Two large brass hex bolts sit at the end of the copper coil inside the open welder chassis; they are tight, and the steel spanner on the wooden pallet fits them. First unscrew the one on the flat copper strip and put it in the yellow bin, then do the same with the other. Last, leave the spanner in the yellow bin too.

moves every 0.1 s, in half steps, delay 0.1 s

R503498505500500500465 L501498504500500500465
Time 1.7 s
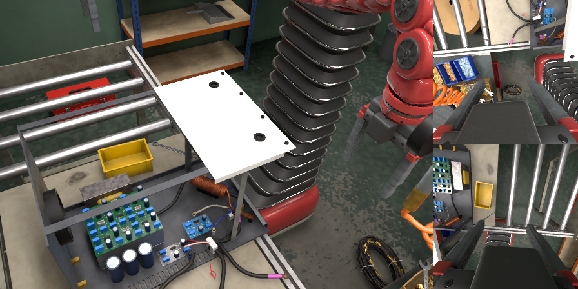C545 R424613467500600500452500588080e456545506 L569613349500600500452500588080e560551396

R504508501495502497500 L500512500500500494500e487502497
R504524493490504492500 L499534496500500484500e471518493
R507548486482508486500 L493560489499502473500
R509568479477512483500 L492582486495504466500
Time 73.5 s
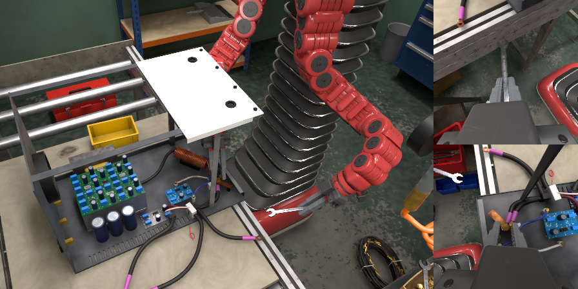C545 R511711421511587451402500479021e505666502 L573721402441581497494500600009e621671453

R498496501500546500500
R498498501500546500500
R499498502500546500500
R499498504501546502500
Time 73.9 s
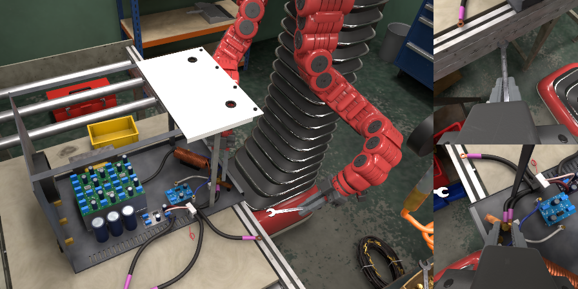C545 R511711421497587450400501508021e511667502 L573721402441581497494500600009e621671453

R497498505501546502500
R499498504500546500500
R499498502500546500500
R499500504500544500500
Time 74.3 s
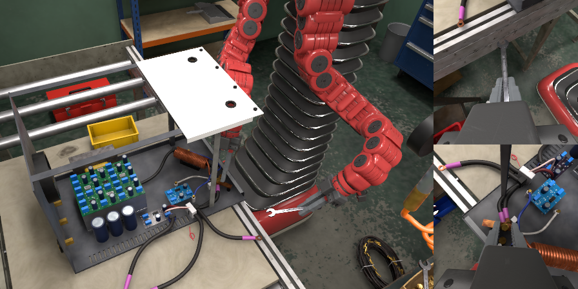C545 R510711421481587454408500539021e520667499 L573721402441581497494500600009e621671453

R501500504500544500500
R501498504500546500500
R501498502500546500500
R499496504501546502500
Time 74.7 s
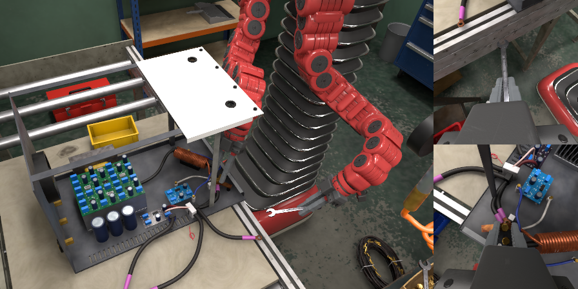C545 R510711421471587460420500560021e526666496 L573721402441581497494500600009e621671453

R499498504501546502500
R501494504498546501500
R501496504498544501500
R500498506500544500500
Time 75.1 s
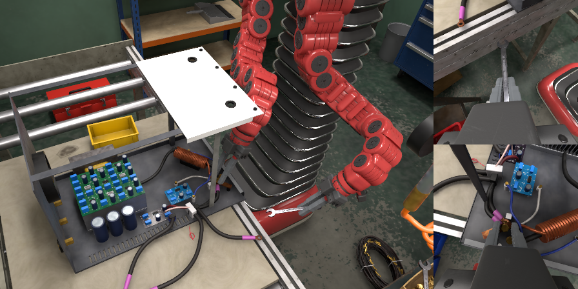C545 R510712421461587470440500580021e534663490 L573721402441581497494500600009e621671453

R499496504500544500500
R501496504500546500500
R502496506501546502500
R503496503500546500500
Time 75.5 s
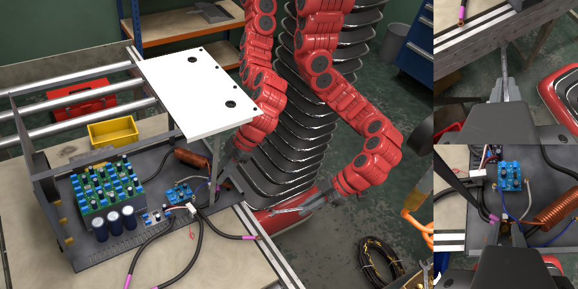C545 R510712422454587482464500593021e541659483 L573721402441581497494500600009e621671453

R501496504500546500500e538434449
R501496504500546500500
R504498507500544500500e526422441
R503494505498530501500
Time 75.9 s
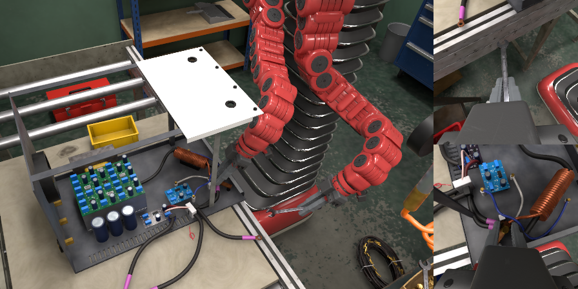C545 R509712422450587496492500600021e548648474 L573721402441581497494500600009e621671453

hold
hold
hold
hold
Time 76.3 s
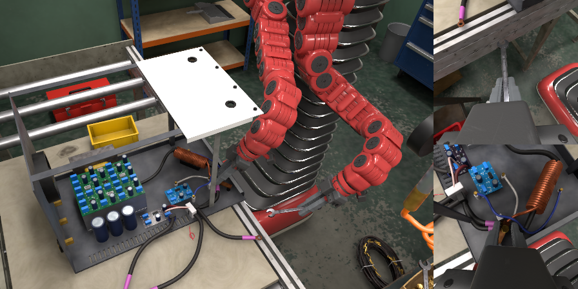C545 R510712422450587502505500600021e549642469 L573721402441581497494500600009e621671453

hold
R500496500502500499479
hold
hold
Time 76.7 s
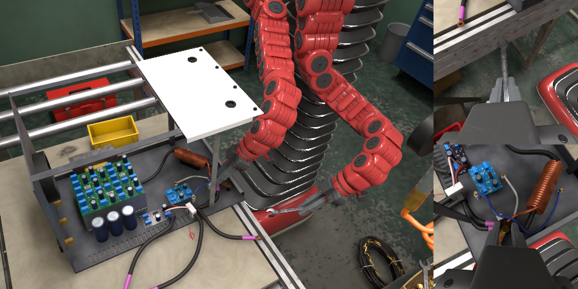C545 R510712422450587503505500600021e549642469 L573721402441581497494500600009e621671453

hold
hold
hold
hold
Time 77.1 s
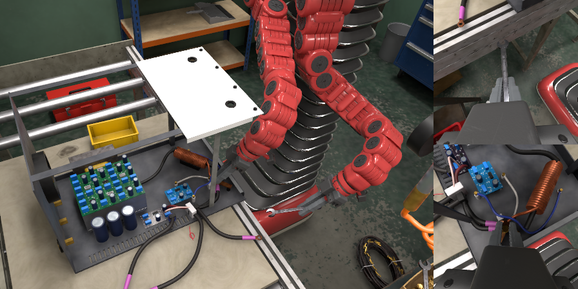C545 R510712422450587503505499600012e549640468 L573721402441581497494500600009e621671453

hold
R501498502498498501500
R502500501498486501500e508520521
R502500501500472500500e504536538
R501498502500460500500e493548552
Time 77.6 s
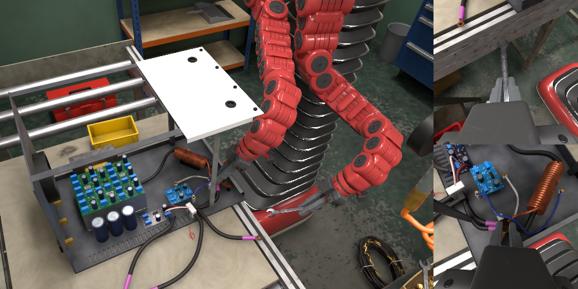C545 R510712422450587501501500600012e549641469 L573721402441581497494500600009e621671453

R501498502500456500500
R499498502500454500500
R499500502501454502500
R499502502501454502500
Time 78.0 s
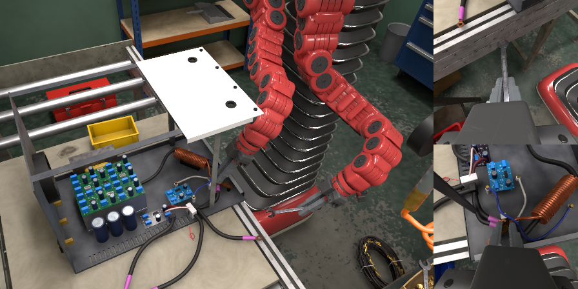C545 R510711422453587487474501597012e545652479 L573721402441581497494500600009e621671453

R499504502502454501500
R499504502502454499500
R498504501502454499500
R498504501500454500500
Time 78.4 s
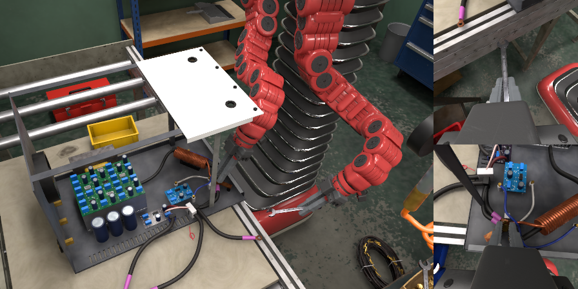C545 R510711421458587474448500585012e536659487 L573721402441581497494500600009e621671453

R500504500501454502500
R500504500501454502500
R500504500502456501500
R501504502502454499500
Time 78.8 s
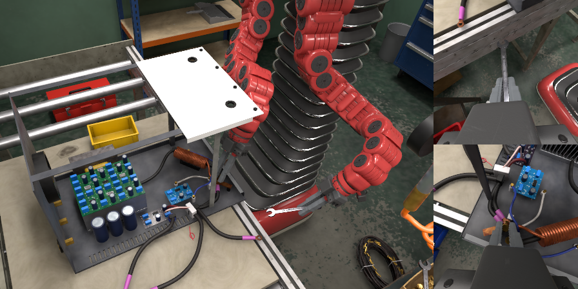C545 R511711421466587463426500567012e527663493 L573721402441581497494500600009e621671453

R501504502502454499500
R501504502500454500500e451504525
R501504502500456500500
R501504502500456500500
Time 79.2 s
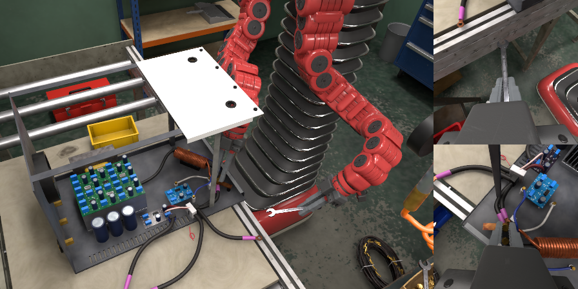C545 R511711421478587455410501544012e519664498 L573721402441581497494500600009e621671453

R501504502502454501500
R501504504502454501500
R501504504502454501500
R501504504500454500500
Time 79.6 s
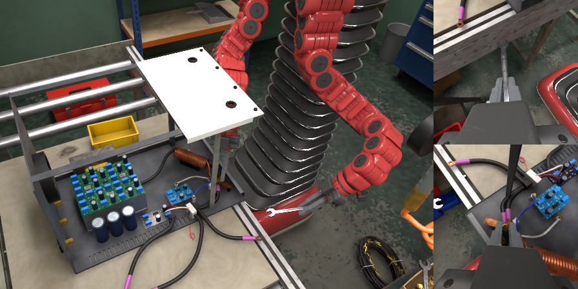C545 R511711421493587450401501514012e510664502 L573721402441581497494500600009e621671453

R501504504500454500500
R501504504501456502500
R500504506502456501500
R500504506502456501500
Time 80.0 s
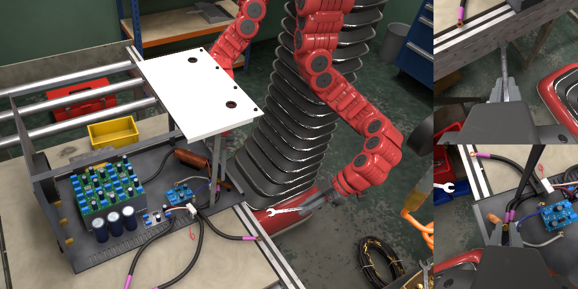C545 R512711420506586450401500490012e506664503 L573721402441581497494500600009e621671453

R500504506502454499500
R500504506501454502500
R500504506501456502500
R500504506501470502500
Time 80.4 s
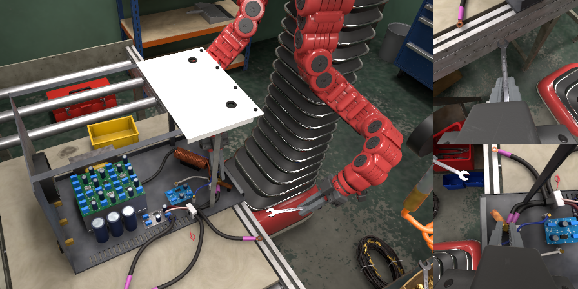C545 R512711420520586454407501462012e502663501 L573721402441581497494500600009e621671453

R500504506501484502510
R499504504501496502509
hold
R501498502500500500500
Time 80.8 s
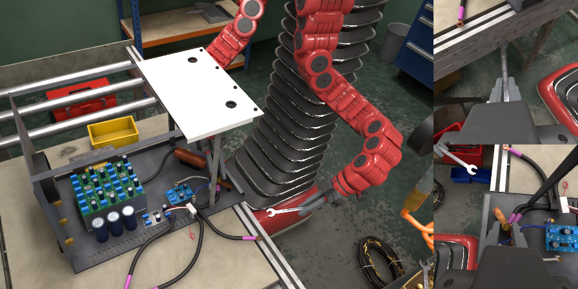C545 R512711421524587456412500453021e500662500 L573721402441581497494500600009e621671453

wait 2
R499498502
Re505508497
R499498502500504500500
R501494502500516500500
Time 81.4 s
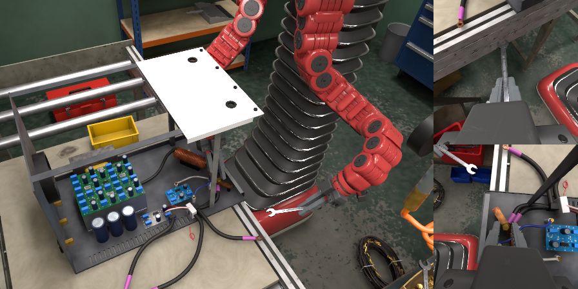C545 R512712421524587456412501453020e500662499 L573721402441581497494500600009e621671453

R499494502501530502500
R501494502500540500500
R499498502500544500500
R498498501500546500500
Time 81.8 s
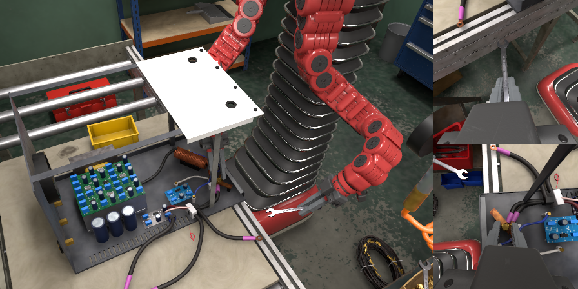C545 R511711421515587453405500470021e503664501 L573721402441581497494500600009e621671453

R499500502500546500500
R499500502500546500500
R499498502500546500500
R501496502498546501500
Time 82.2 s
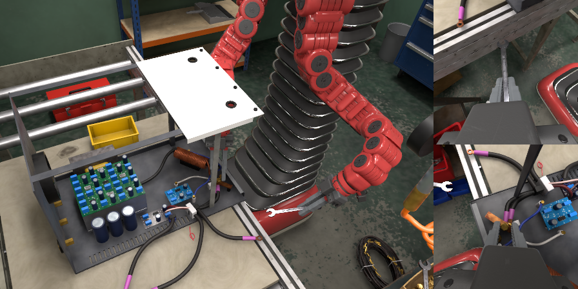C545 R511711421500587451400500501021e509666502 L573721402441581497494500600009e621671453

R501498502500546500500
R499498502500546500500
R499500502500546500500
R499498504501544502500e537494482
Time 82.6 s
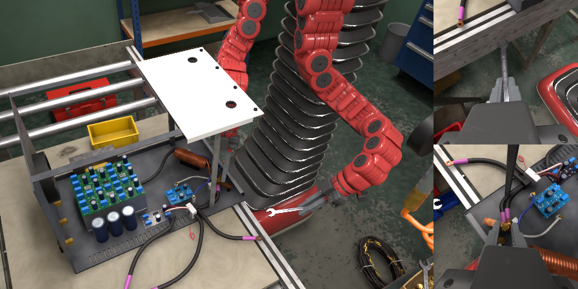C545 R511711421488587452403501526021e514667501 L573721402441581497494500600009e621671453

R499498504501544502500
R499498504500546500500
R501498504500546500500
R501498504500546500500
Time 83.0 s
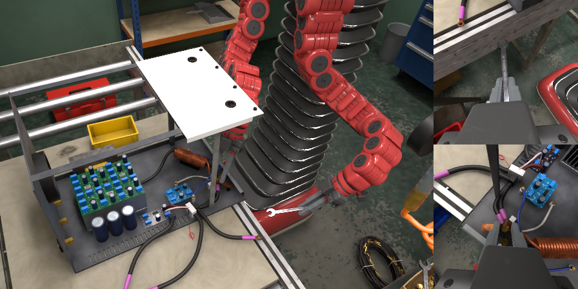C545 R510711421474587457414500552021e521666498 L573721402441581497494500600009e621671453

R501498504500546500500
R500498506500546500500
R499498504500544500500
R499494502500544500500
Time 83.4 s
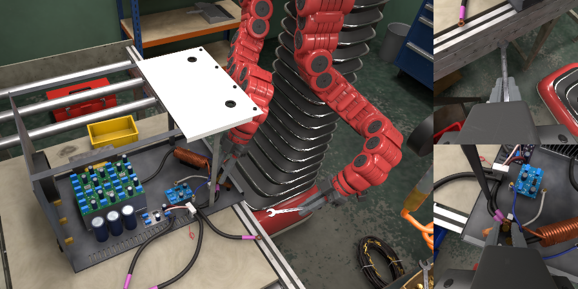C545 R510712421464587466432500573021e529664493 L573721402441581497494500600009e621671453

R499496504500546500500
R501496504501546502500
R502498506501546502500
R501494504499544502500
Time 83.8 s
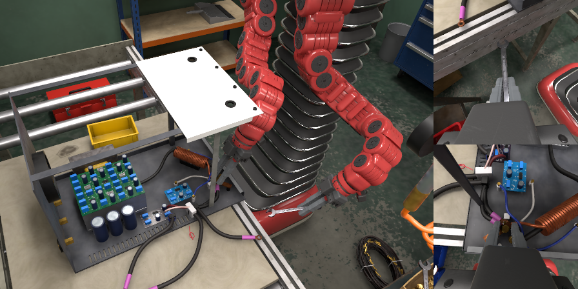C545 R510712421456587478455500589021e537660486 L573721402441581497494500600009e621671453

R502496506500544500500
R501494502500546500500
R501496504500546500500
R503498505500544500500
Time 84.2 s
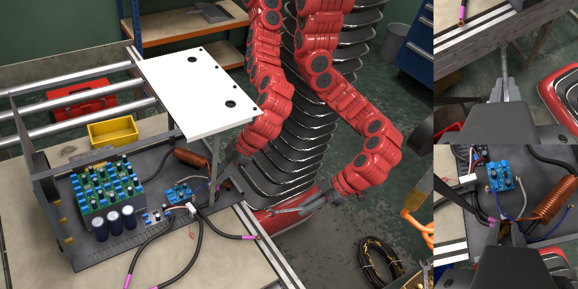C545 R509712421451587491482500598021e545653478 L573721402441581497494500600009e621671453

R505496505498542501500e526420441
R503494505498528501500
R501492504500514500500
hold
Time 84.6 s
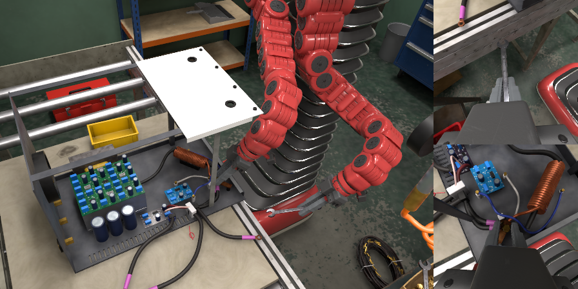C545 R510712422450586503505500600021e550640469 L573721402441581497494500600009e621671453

hold
hold
hold
hold
hold
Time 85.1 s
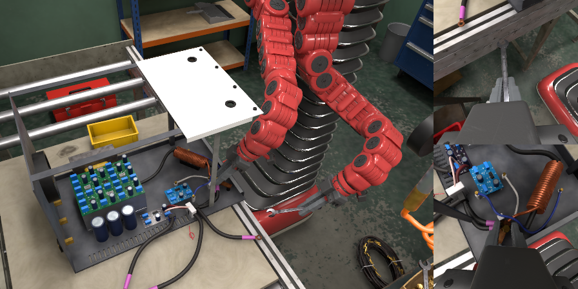C545 R510712422450587503505499600021e550639468 L573721402441581497494500600009e621671453

R502498506
hold
hold
hold
R500496500498500501500
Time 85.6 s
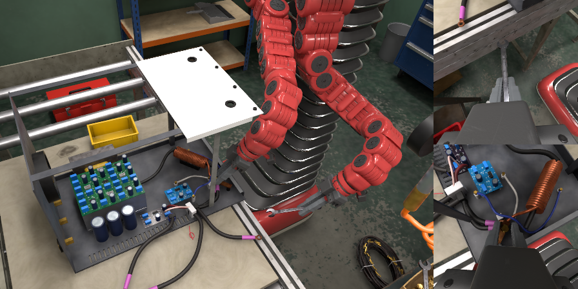C545 R510712422450587503505499600021e550639468 L573721402441581497494500600009e621671453

R498494501496500501479
hold
hold
R501498504500500500500
hold
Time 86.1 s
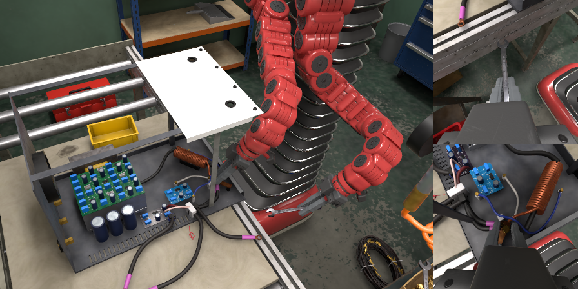C545 R510711422450587502505501600021e550641469 L573721402441581497494500600009e621671453

hold
R501498502
hold
R501498502500498500500
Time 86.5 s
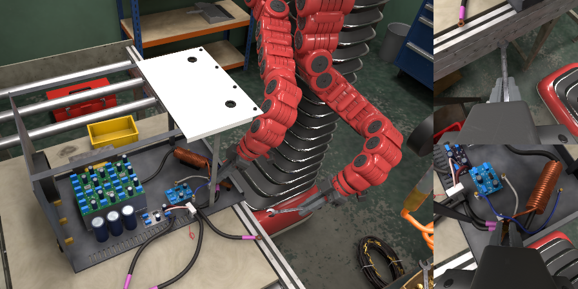C545 R510711422450587502505500600012e550641469 L573721402441581497494500600009e621671453

R501500502500486500500e503516518
R501500502500470500500e503532541
R500500500500458500500
R500498500500454500500
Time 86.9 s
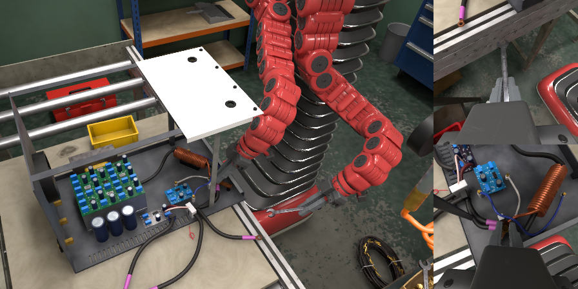C545 R510711422450587497494501600012e550643472 L573721402441581497494500600009e621671453

R500498500500454500500
R498500501501454502500
R498502501501454502500
R498502501501454502500
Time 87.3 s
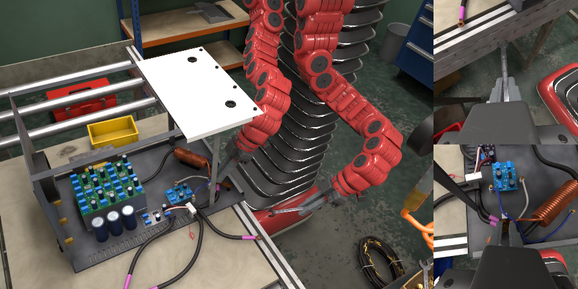C545 R510711422453587483467501594012e542654482 L573721402441581497494500600009e621671453

R500502500500454500500
R500502500500454500500
R500504500502454499500
R500504500502454501500e449512534
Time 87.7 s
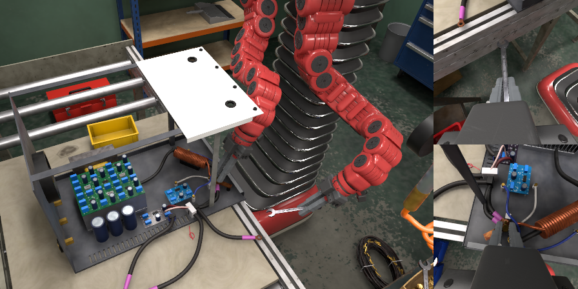C545 R510711421460586470442501581012e533660490 L573721402441581497494500600009e621671453

R500502500502454501500
R500502500500454500500
R501502502500456500500
R501502502500456500500
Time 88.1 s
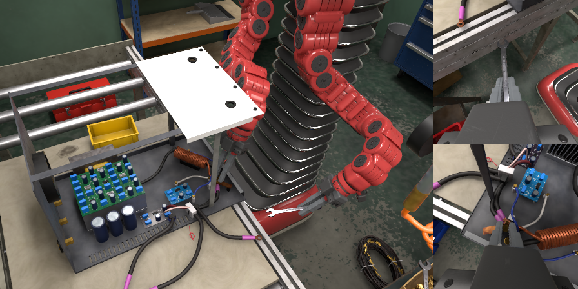C545 R511711421470586460421501562012e524662495 L573721402441581497494500600009e621671453

R501504502502454501500
R501504502502454501500
R501504502502454501500
R501504502501454502500
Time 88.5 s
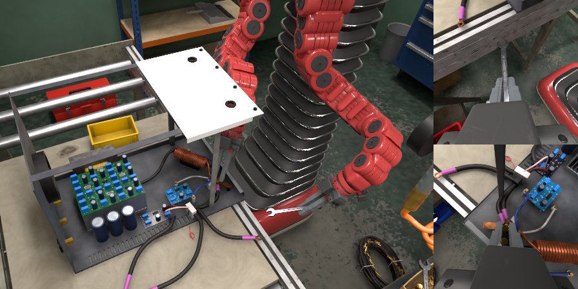C545 R511710421482586453407501538012e516663500 L573721402441581497494500600009e621671453

R501504502501454502500
R501504502501454502500
R501504504502456501500
R501504504502456501500
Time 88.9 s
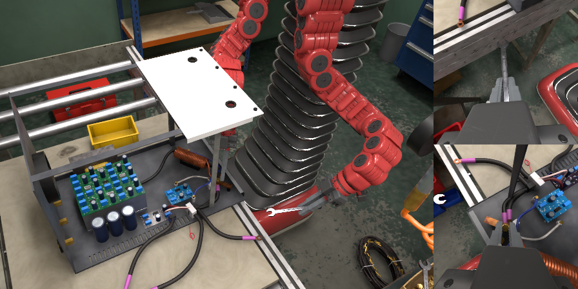C545 R511710421495586449401500510012e509664503 L573721402441581497494500600009e621671453

R501504504501454502500
R501504504501454502500
R500504506501454502500
R500504506502454501500
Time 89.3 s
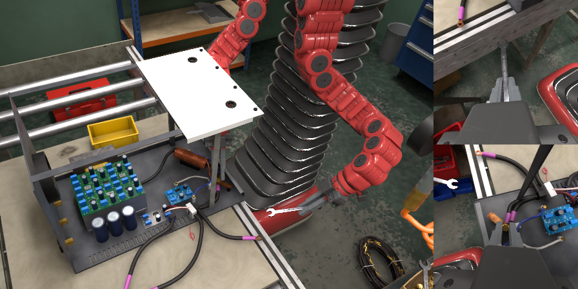C545 R511710421509586450402500482012e504663503 L573721402441581497494500600009e621671453

R502502506502454501500
R501502504501458502500
R501502504501472502500
R499502504501486502510
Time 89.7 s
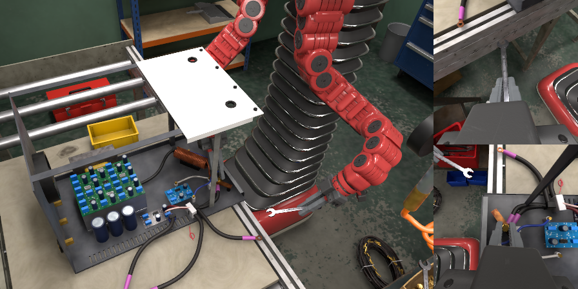C545 R512710421522586454410500457012e500662501 L573721402441581497494500600009e621671453

R499502504501496502509
hold
hold
hold
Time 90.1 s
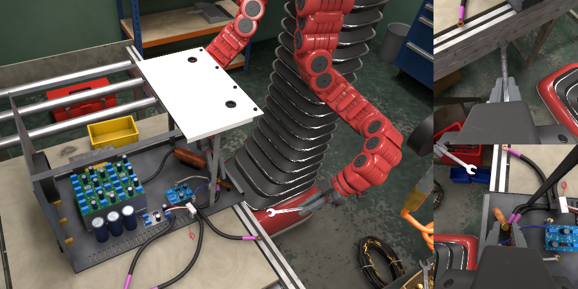C545 R512711421523586455411500453020e500662500 L573721402441581497494500600009e621671453

R501498502
hold
Re503506497
R501496502500502500500
R501494502500516500500
R498492501500532500500
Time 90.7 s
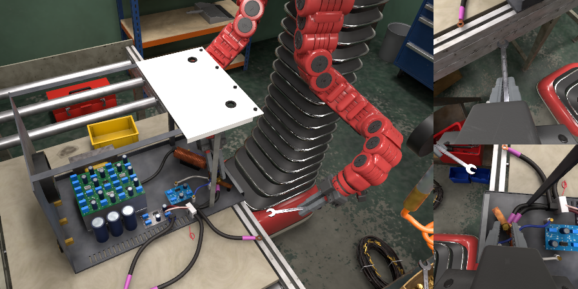C545 R512711421523587456411500454021e500662500 L573721402441581497494500600009e621671453

R498494501498542501500
R499498502499546498500
R499500502499546498500
R499500502500546500500
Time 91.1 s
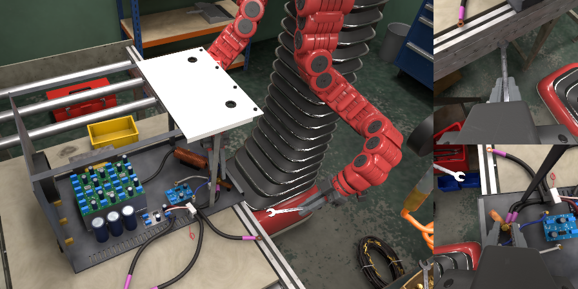C545 R511710421513586451403500474021e503664502 L573721402441581497494500600009e621671453

R499498502500544500500
R499498502500544500500
R499498502500546500500
R499498502498546501500
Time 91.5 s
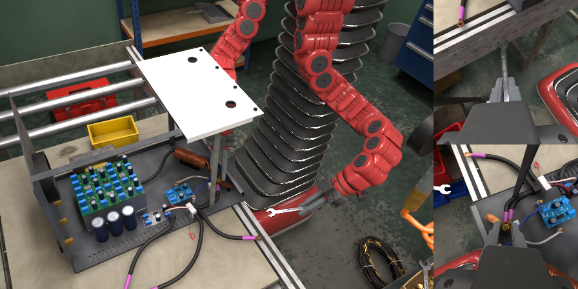C545 R511711421499587450400500502021e508665503 L573721402441581497494500600009e621671453

R499498502498546501500
R499498502500546500500
R499498504500546500500
R499498504500546500500
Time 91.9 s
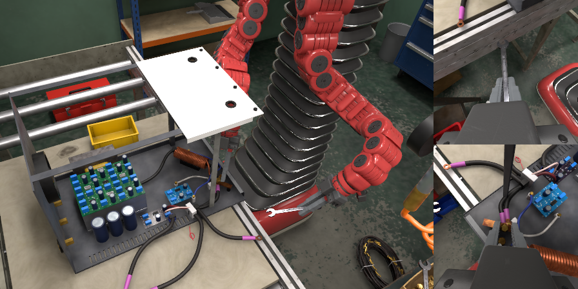C545 R511711421485586451405501530021e514666501 L573721402441581497494500600009e621671453

R499498504500546500500
R501498502500544500500
R501496502500544500500
R499496504501546502500
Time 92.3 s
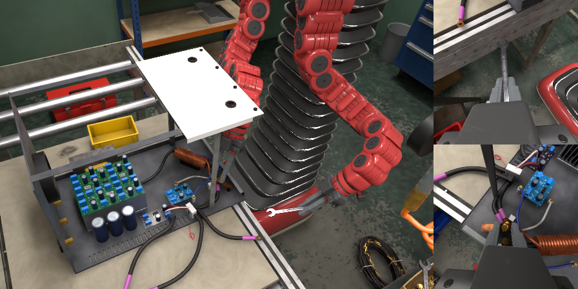C545 R510711421473586458417501555020e522666497 L573721402441581497494500600009e621671453

R498498507501546502500
R500498506501546502500
R499496504500546500500
R501496504500546500500
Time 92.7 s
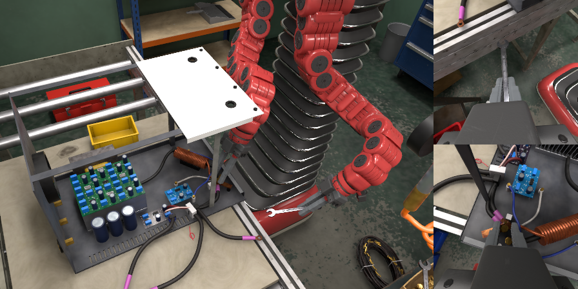C545 R510711421462586467435501576020e531663492 L573721402441581497494500600009e621671453

R501496504500546500500
R502498506500546500500
R502496506500546500500
R502498506500544500500
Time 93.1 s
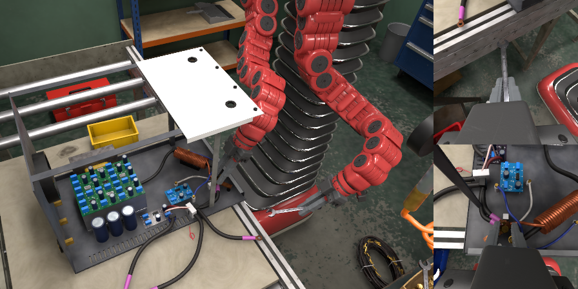C545 R510711422454587481463501593021e541657483 L573721402441581497494500600009e621671453

R501496502500544500500e547440450
R501496504500546500500
R502496506500546500500
R503496505499542498500e520424443
